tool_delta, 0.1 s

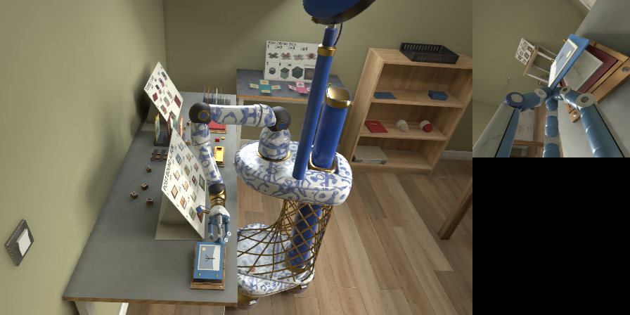R 7 1003 840, 10 18 -98, -1 98 18, 0, tips 0 -7 146, 6 5 146, -5 5 147. Base. Camera 1060, 4 59 81, 100 -7 0

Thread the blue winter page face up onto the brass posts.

R500508503497500500522t500521486i476485480m525484479
